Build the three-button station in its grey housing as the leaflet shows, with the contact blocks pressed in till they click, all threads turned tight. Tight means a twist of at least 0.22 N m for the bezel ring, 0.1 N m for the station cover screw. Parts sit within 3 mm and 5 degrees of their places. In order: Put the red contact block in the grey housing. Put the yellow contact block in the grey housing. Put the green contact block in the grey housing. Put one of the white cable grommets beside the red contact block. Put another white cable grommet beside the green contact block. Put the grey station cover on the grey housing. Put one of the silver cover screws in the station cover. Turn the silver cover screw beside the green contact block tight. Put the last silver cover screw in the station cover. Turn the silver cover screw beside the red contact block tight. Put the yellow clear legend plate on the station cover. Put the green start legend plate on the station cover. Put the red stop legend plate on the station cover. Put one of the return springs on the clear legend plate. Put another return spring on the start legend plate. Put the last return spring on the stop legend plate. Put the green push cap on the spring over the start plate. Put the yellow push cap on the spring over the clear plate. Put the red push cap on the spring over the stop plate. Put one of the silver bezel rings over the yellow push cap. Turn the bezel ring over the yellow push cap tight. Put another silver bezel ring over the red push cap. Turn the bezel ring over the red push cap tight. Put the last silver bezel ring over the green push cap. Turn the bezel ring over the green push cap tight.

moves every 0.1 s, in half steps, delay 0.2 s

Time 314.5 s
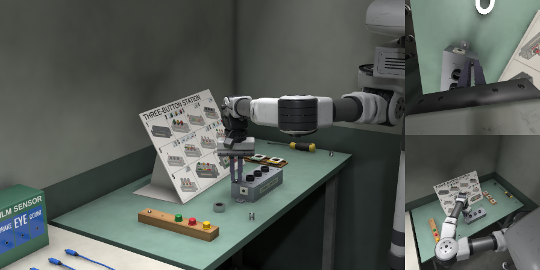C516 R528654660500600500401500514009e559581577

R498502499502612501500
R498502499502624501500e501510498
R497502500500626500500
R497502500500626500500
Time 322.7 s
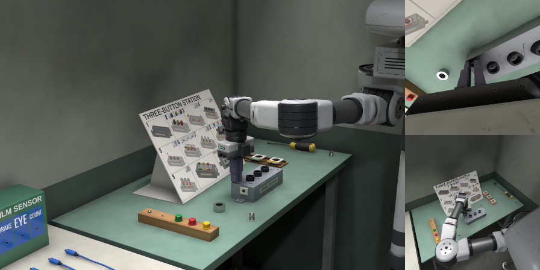C516 R528654660500600499588500548009e559584576

R499500502500628500500e499508502
R499500502500628500500
R499500502501628498500
R500500500501628498500
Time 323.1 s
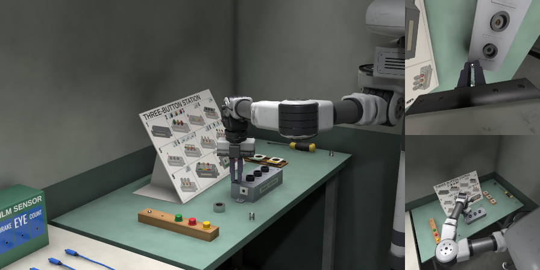C516 R528654660500600500592500461009e559585576

R500500500501626498500
R500500500500626500500
R500500500501628498500
R500500500501628498500
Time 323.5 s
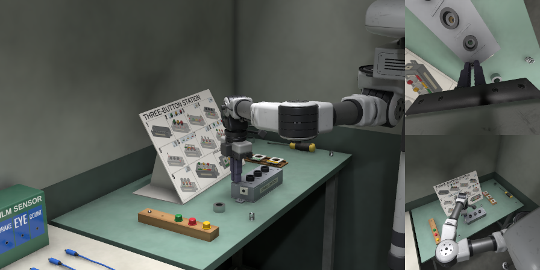C516 R528654660500600500527500404009e559585576

R500500500501628498500
R500500500502624501500
R500500500502612501500
R500500500500590500510
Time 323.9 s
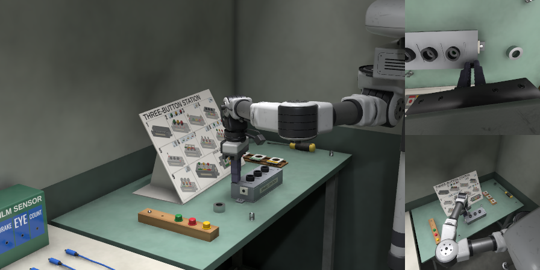C516 R528654660500600500442500419009e559585576

R500500500500554500506
hold
hold
hold
